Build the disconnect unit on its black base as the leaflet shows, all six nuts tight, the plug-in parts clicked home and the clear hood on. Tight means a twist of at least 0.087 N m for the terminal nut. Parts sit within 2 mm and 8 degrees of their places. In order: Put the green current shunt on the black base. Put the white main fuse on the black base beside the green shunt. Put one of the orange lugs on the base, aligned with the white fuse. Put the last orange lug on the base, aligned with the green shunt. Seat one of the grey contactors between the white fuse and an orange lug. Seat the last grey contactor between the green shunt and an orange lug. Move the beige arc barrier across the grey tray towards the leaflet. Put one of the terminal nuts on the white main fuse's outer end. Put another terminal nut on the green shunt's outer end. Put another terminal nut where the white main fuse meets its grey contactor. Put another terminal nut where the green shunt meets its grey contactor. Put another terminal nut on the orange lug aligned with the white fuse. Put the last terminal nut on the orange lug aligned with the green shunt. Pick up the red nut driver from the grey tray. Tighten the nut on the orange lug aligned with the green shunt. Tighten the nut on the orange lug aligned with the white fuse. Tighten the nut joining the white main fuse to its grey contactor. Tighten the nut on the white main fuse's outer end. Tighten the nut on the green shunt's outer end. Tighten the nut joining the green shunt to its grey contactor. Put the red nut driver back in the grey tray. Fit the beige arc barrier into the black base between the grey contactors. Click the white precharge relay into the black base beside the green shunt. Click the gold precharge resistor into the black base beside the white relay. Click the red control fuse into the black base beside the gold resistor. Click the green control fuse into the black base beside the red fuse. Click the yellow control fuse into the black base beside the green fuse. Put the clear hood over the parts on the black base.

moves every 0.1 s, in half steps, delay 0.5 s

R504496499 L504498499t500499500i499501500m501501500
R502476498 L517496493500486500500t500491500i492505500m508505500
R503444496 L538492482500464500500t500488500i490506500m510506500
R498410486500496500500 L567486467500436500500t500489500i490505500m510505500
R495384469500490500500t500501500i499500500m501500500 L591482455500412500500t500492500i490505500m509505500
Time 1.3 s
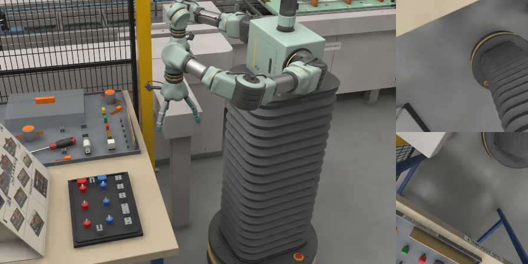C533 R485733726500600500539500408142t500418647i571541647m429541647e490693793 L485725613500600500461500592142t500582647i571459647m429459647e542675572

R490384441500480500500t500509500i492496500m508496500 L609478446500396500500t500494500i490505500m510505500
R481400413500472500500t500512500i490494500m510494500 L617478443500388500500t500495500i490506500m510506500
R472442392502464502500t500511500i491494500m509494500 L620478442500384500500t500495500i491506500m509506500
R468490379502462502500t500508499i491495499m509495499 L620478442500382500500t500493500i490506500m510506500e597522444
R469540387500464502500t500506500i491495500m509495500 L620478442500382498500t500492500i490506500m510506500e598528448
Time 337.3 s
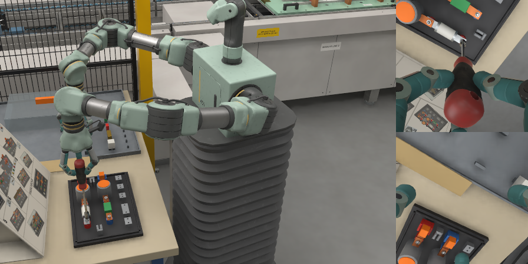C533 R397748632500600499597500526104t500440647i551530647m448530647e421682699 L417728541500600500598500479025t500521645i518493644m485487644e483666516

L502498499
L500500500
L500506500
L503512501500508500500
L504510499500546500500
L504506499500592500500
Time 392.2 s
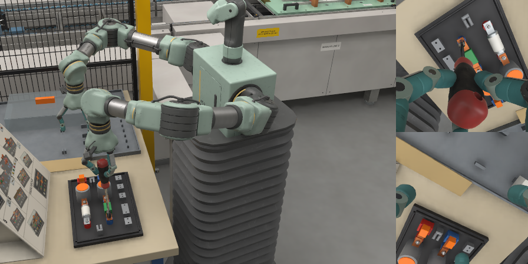C533 R397748632500600499597500526104t500440647i551530647m448530647e421682698 L434731546500600500400500495024t500523644i518495644m485489644e493660508

L503502498500658500500t499479489
L504502499500658500500t499479489
L504502499500658500500t499479489
L504502499500658500500t499479489
L503502498500658500500t499479489
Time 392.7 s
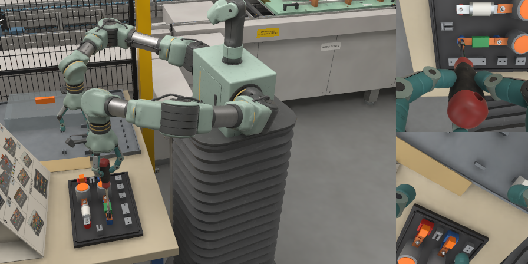C533 R397748632500600499597500526104t500440647i551530647m448530647e421682698 L434731546500600500446500584024t500523644i518495644m485489644e493659508

L503502498500658500500t499479489
L503500498500646500500t499479489
L503496498500596500500t499479489
L503492501500532500500t499479489
L503492501500452500500t499479489e497494507
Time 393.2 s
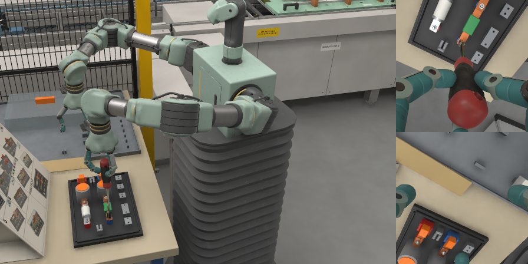C533 R397748632500600499597500526104t500440647i551530647m448530647e421682698 L435732546500600500538500593024t500523644i518495644m485489644e493658509

L503492501500394500500t499479489
L504494499500356500500t499479489
L504494499500342500500t499479489
L504496499500336500500t499479489
L503496498500336500500t499479489
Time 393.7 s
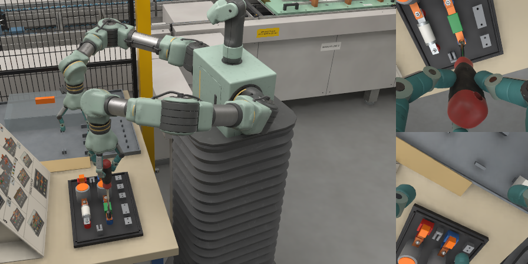C533 R397748632500600500597500526104t500440647i551530647m448530647e421682698 L434731546500600500586500551024t500523644i518495644m485489644e493658509

L503498498498336501500t499479489
L502498499498336501500t499479489
L503498501498336501500t499479489
L503496501500334500500t499479489
L504496499501334502500t499479489
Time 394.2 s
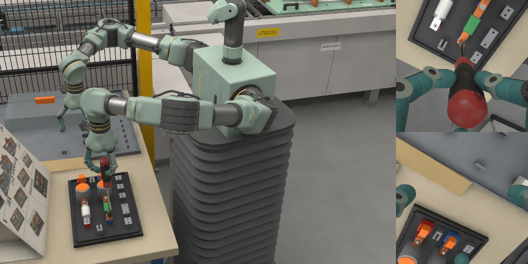C533 R397748632500600499597500526104t500440647i551530647m448530647e421682699 L435731546500600500502500600024t500523644i518495644m485489644e494657509

L504496499501334502500t499479489
L504498499500336500500t499479489e497504502
L504498499500336500500t499479489
L503498501500336500500t499479489
L503496501500334500500t499479489
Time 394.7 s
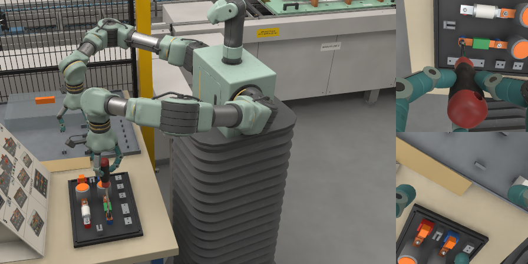C533 R397748632500600499597500526104t500440647i551530647m448530647e421682699 L434731546500600500411500546024t500523644i518495644m485489644e493659509

L503496501500334500500t499479489
L503496498500334500500t499479489
L504498499500336500500t499479489
L504498499500336500500t499479489
L503498501500336500500t499479489
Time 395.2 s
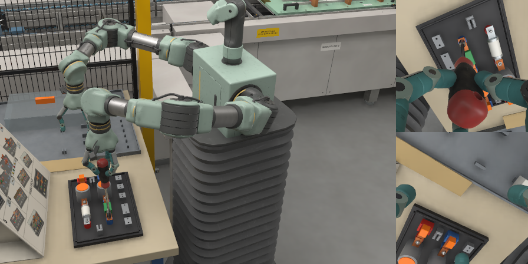C533 R397748632500600499597500526104t500440647i551530647m448530647e421682699 L434731546500600500414500450024t500523644i518495644m485489644e493659509

L503498501500334500500t499479489
L503496501500334500500t499479489
L504496499500342500500t499479489
L503496498500384500500t499479489
Lt499479489
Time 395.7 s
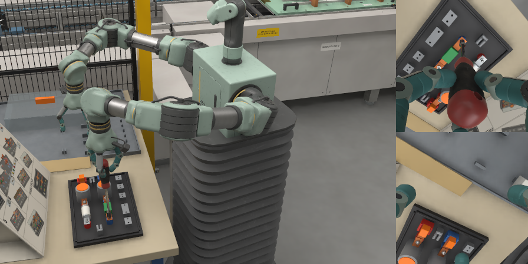C533 R397748632500600499597500526104t500440647i551530647m448530647e421682699 L435731546500600500518500402024t500523644i518495644m485489644e493661508

Lt499479489
Lt499479489
L504498499500498500500t499479489
Lt499479489
Lt499479489
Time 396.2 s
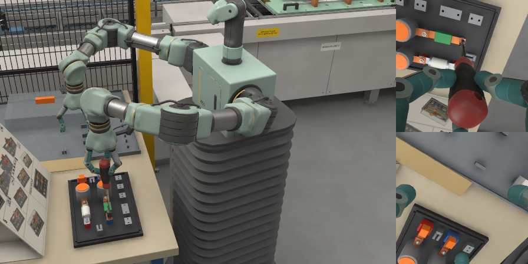C533 R397748632500600499597500526104t500440647i551530647m448530647e421682699 L434731546501600500590500456024t500523644i518495644m485489644e493663507

Lt499479489m517522485
Lt499479489
Lt499479489
L501498502t499478489
L499500503t499478489
L499502503t499479489
L501506502500508500500t499479489
L503504501501550502500t499479489
L503502501501598502500t499479489
L503502498500638500500t499479489
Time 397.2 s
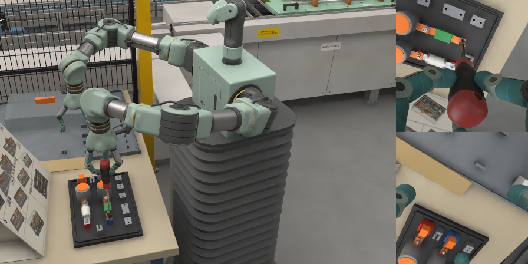C533 R397748632500600499597500526104t500440647i551530647m448530647e421682699 L434731546501600500591499459024t500523644i518495644m485489644e493663507

L503502498500656500500t499479489
L503502498500664500500t499479489
L504502499500666500500t499479489
L504502499500666500500t499479489e498486508
L504502499500666500500t499479489
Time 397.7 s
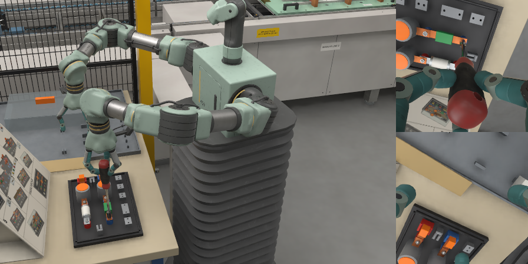C533 R397748632500600499597500526104t500440647i551530647m448530647e421682699 L434731546500600500576500435024t500523644i518495644m485489644e492663507

L504502499500666500500t499479489
L504502499500666500500t499479489
L506502498500666500500t499479489
L506502498500666500500t499479489
L506502498500666500500t499479489
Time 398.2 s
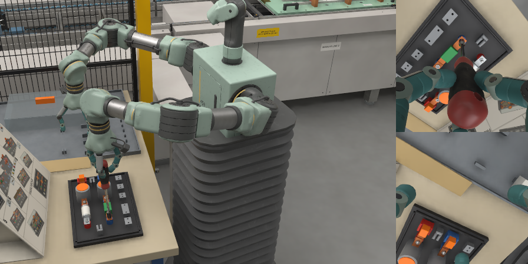C533 R397748632500600499597500526104t500440647i551530647m448530647e421682698 L434731546500600500477500403024t500523644i518495644m485489644e493660508

L504502499500666500500t499479489
L503502498500666500500t499479489
L503502498500666500500t499479489
L503502498500666500500t499479489
L504502499500666500500t499479489
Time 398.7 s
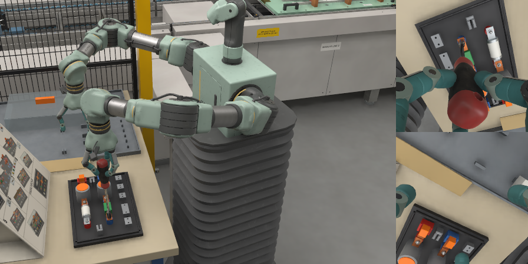C533 R397748632500600499597500526104t500440647i551530647m448530647e421682698 L434732546500600500403500478024t500523644i518495644m485489644e493659509

L504502499500666500500t499479489
L504502499500668500500t499479489
L504500499500668500500t499479489
L503500498500666500500t499479489
L502500499500666500500t499479489
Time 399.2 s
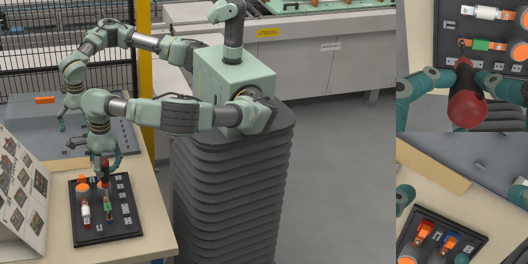C533 R397748632500600499597500526104t500440647i551530647m448530647e421682698 L434732546500600500437500578024t500523644i518495644m485489644e493658509

L502500499500664500500t499479489i491506495
L503500501500664500500t499479489
L504500499500656500500t499479489
L504498499500616500500t499479489
L504498499500568500500t499479489
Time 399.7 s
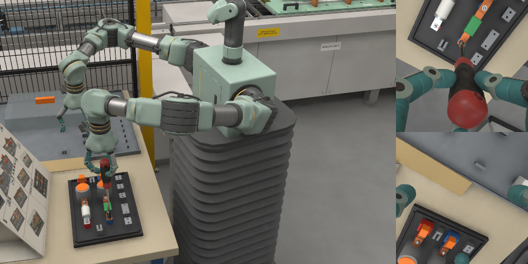C533 R397748632500600499597500526104t500440647i551530647m448530647e421682698 L434732546500600500543500590024t500523644i518495644m485489644e493658509

Lt499479489
Lt499479489
Lt499479489
Lt499479489
L503496501500494500500t499479489
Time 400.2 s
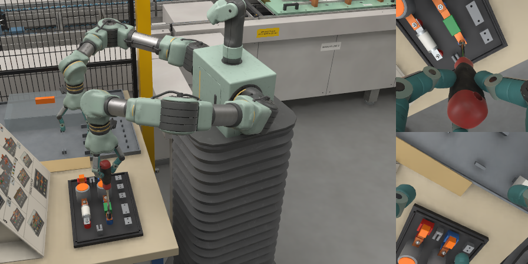C533 R397748632500600499597500526104t500440647i551530647m448530647e421682699 L434732546500600500599500513024t500523644i518495644m485489644e493658509

L503496501500482500500t499479489
L503494501500476500500t499479489i491507495
L504490499500478500500t499479489
L504486499500460500500t499479489
L504488499500424500500t499479489
L503492498500388500500t499479489e498498504
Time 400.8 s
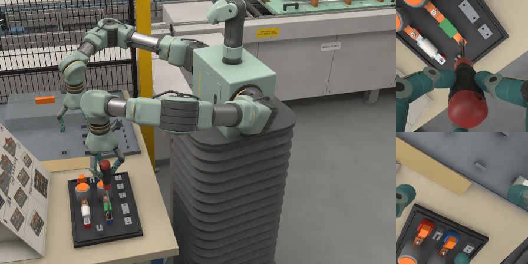C533 R397748632500600499597500526104t500440647i551530647m448530647e421682699 L434732546500600500600500508024t500523644i518495644m485489644e493657510

L503496498500364500500t499479489
L502498499500356500500t499479489
L503496501498352501500t499479489
L503498501498352501500t499479489i491506495
L504496499498352501500t499479489
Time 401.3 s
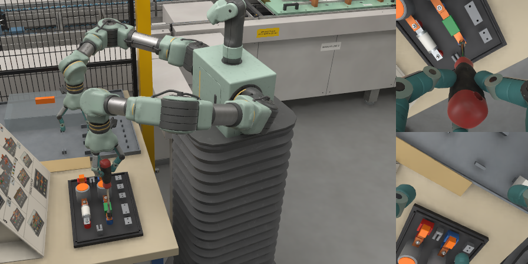C533 R397748632500600499597500526104t500440647i551530647m448530647e421682699 L434731546501600500593499537024t500523644i518495644m485489644e493657510

L504498499501352502500t499479489
L504496499501352502500t499479489
L504498499501352502500t499479489
L504496499500352500500t499479489
L504498499500352500500t499479489
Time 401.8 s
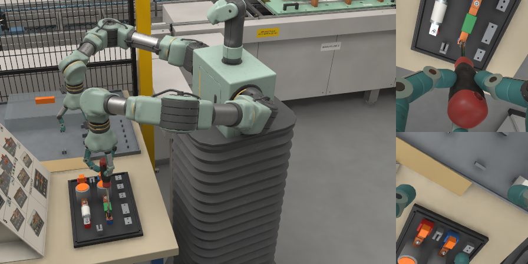C533 R397748632500600499597500526104t500440647i551530647m448530647e421682699 L434731546500600500522500598024t500523644i518495644m485489644e493657510

L503498501500352500500t499479489
L502498499500352500500t499479489e493504504
L503498501500352500500t499479489
L503496501500376500500t499479489
L504496499500418500500t499479489
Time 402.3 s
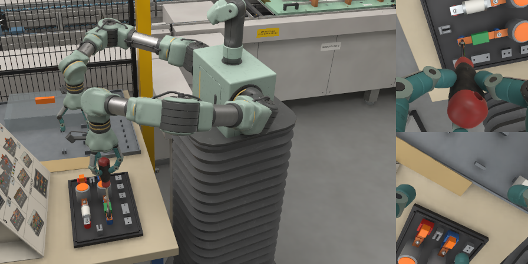C533 R397748632500600499597500526104t500440647i551530647m448530647e421682699 L434731546500600500437500578024t500523644i518495644m485489644e494658509

Lt499479489
Lt499479489
Lt499479489
Lt499479489
L503498501t499479489
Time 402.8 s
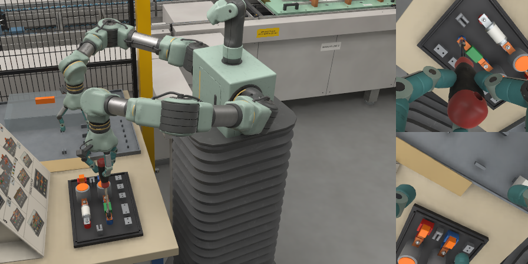C533 R397748632500600499597500526104t500440647i551530647m448530647e421682699 L434731546500600500401500484024t500523644i518495644m485489644e493658509

L503504501t499479489
L503510501500508500500t499479489
L504510499500546500500t499479489
L504506499500592500500t499479489
L504500499500630500500t499479489
L504498499500648500500t499479489
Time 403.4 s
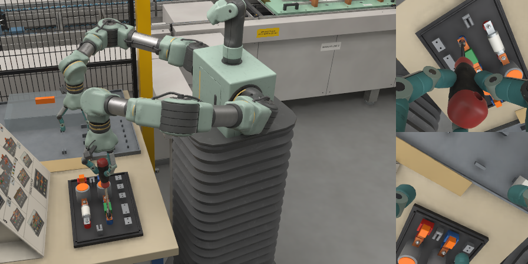C533 R397748632500600499597500526104t500440647i551530647m448530647e421682699 L434731546500600500404500474024t500523644i518495644m485489644e493658509

L504498499501654502500t499479490m517522486
L502498499501656502500t499479490m517521486
L502498499501656502500t498479490i493508496m519519486
L502498499500652500500t498479489i495509496
L503498501500626500500t498479489m524515485
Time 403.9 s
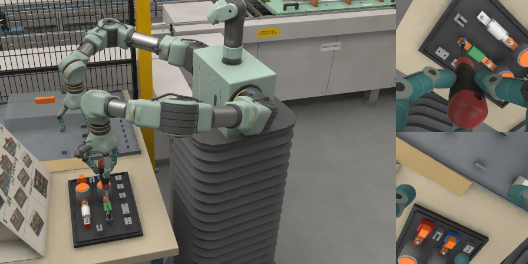C533 R397748632500600499597500526104t500440647i551530647m448530647e421682699 L434732546500600500404500530024t500523644i517494644m484489644e493659509

L504498499500596500500t498482490m530513484
L504496499501570502500t498486492i484502490m536508484
L504496499501558502500t500489494i486501492m539507483
L504496499502554503500
L504496499501490502500t500492496i492501496
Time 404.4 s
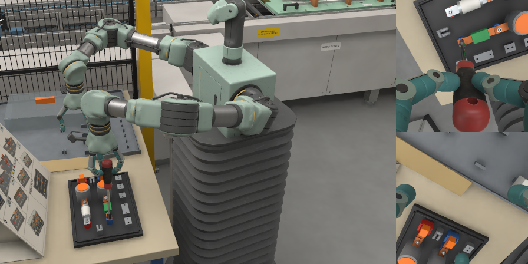C533 R397748632500600499597500526104t500440647i551530647m448530647e421682699 L434732546500600500466500594025t500519643i513498642m471495646e493658509

hold
hold
hold
hold
L503498501501516502500
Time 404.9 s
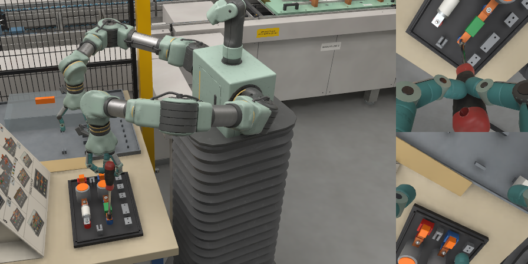C533 R397748632500600499597500526104t500440647i551530647m448530647e421682699 L434733546501600500512500599019t500512641i504499637m464499645e493658509

L503498501501530502500
L503498501501530502500
hold
hold
hold
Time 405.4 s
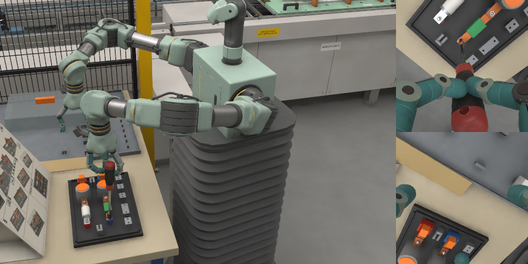C533 R397748632500600499597500526104t500440647i551530647m448530647e421682699 L435733546501600500498500600019t500512642i506500638m466497646e493658509

L503496498499504503500
hold
hold
L503496501
hold
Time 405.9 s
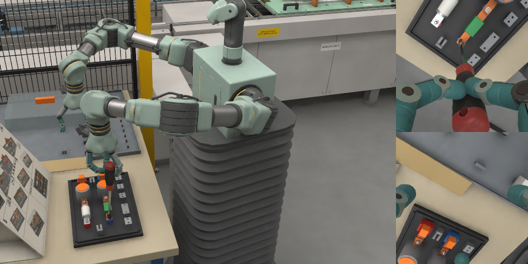C533 R397748632500600499597500526104t500440647i551530647m448530647e421682699 L434733546501600500511500599018t500511641i504499638m464499646e493658509

hold
hold
L503498501
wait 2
R514496478485496496500t500511500i493496500m507496500 L503498501
R529496454467492491500t500514500i490494500m510494500
R546498421447486485500i490494500m510494500
R558498400430484482500i490494500m510494500
R566498386419482480500i490494500m510494500
R570496378413482481500t500506500i490494500m510494500
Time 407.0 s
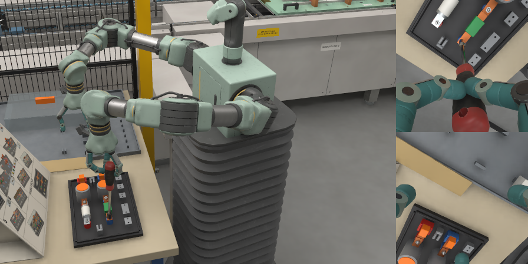C533 R397748632500600499597500526103t500440647i551530647m448530647e421683699 L434733546500600500511500599018t500511641i504499638m464499646e493658509

R572496374408482482500t500512500i489494500m511494500
R573498372408484485500t500512500i491495500m509495500
R573498372406486486500t500511500i495498500m505497500
R573500369406488486500i497498500m503498500
R573500369406490489500t500504499i496498499m504498499
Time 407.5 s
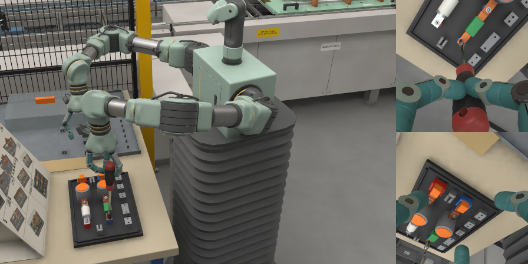C533 R407748614512592462594502535071t500454647i536521647m463521647e422696704 L434733546500600500511500599018t500511641i504499638m464499646e493658509

R572502367408494489500i499499500m501499500
R568504368418498493500
R564504370431500494500
R555504381452502496500
R545502398472502497500
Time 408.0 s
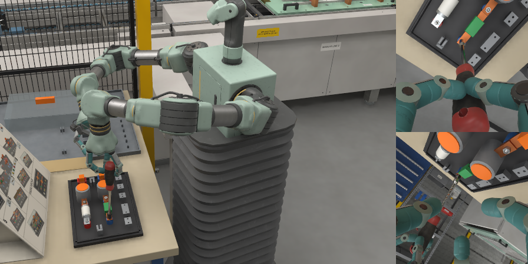C533 R421747588527552419590516540046t500469647i527515647m473515647e426721702 L434733546500600500511500599018t500511641i504499638m464499646e493658509

R529500432
hold
hold
hold
hold
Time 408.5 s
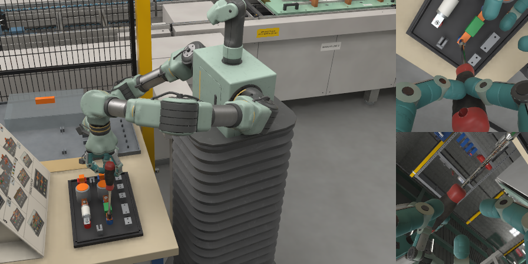C533 R433746562531508405590530531043t500470646i526515647m474515647e435748684 L434733546500600500511500599018t500511641i504499638m464499646e493658510

hold
hold
hold
R501496502
hold
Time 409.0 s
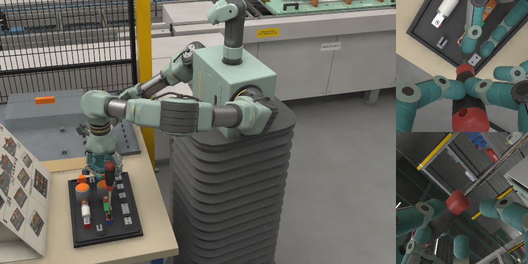C533 R436747556530504405590530530043t500470646i526515647m474515647e436750680 L434733546500600500511500599018t500511641i504499638m464499646e493658509

hold
R509498482498498501500e508500476
R516500463
R522500447
R521502445
R517500460
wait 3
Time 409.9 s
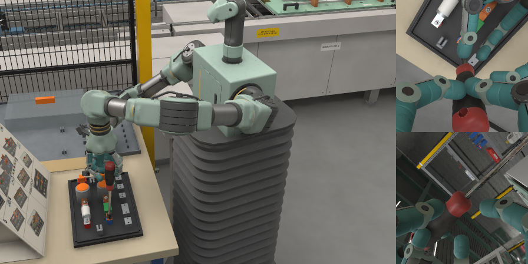C533 R437747552531504405590531530043t500470646i526515647m474515647e436750676 L434733546500600500511500599018t500511641i504499638m464499646e493658509

hold
Rt500503501i496498500m504498500
Rt500511501i491495500m510495500
Rt500505498i492496497m508496497
Rt500513494i483490491m518490491
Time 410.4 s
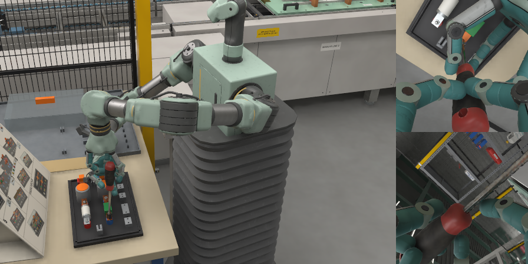C533 R439747547531504405590531530043t500470646i526515647m474515647e436750671 L435733546500600500511500599018t500511641i504499638m464499646e493658509

Rt500520489i477486485m523487485
Rt500522489i478487486m522487486
Rt500522490m519487488
hold
Ri480487487m518486488
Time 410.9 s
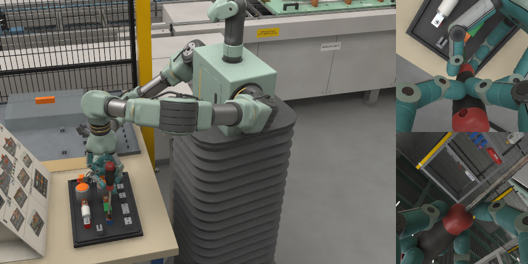C533 R439747547531504405590531530026t500475646i516510644m483510644e436750671 L435733546500600500511500599018t500511641i504499638m464499646e493658509

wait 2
L501498502500500500500t500497498i496501498m523505494
Lt500501500i499500500m501500500
Lt500501500i501499500m499499500
Ri480486487m517485488 Lt500503500i503498500m499497500
Lt500504500i504498500m499497500
Lt500513502i513492504m497494500
Lt500526504i524486507m493485500
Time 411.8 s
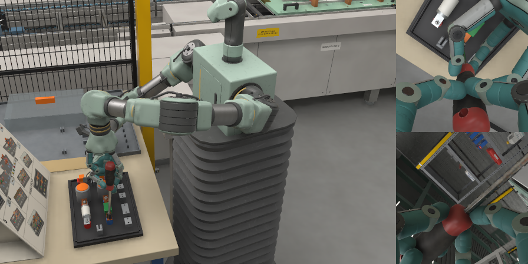C533 R439747547531504405590531530021t500477645i514509643m487509643e436750671 L434733546500600500511500599019t500511641i504499638m463500646e493658509

Lt500527504i524485507m496482500
Lt500516503i519488505m501487501
Rt500522489m516485489 Lm507493500
Li506497501m507498501
Li503498500
